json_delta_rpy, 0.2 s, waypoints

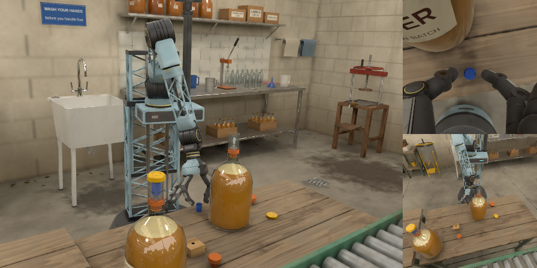R 696 0 753, 41 1 -91, 2 -100 -1, 41, tips 0 -33 176, 30 124 157, 0 31 178, -30 124 157. Camera 2020 -551 1428, -89 37 -26, 38 93 4

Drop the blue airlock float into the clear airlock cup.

{"arm": {"position": {"x": 0.1, "y": -1.0, "z": -14.1}, "rotation": {"roll": 0.0, "pitch": -0.1, "yaw": 0.0}, "grip": 0.23, "thumb": {"thumb_x": 0.0, "thumb_y": 1.0, "thumb_z": 0.0}, "index": {"index_x": 0.0, "index_y": 0.0, "index_z": -1.0}, "middle": {"middle_x": 0.0, "middle_y": -1.0, "middle_z": 0.0}, "ring": {"ring_x": 0.0, "ring_y": 1.0, "ring_z": 0.0}}}
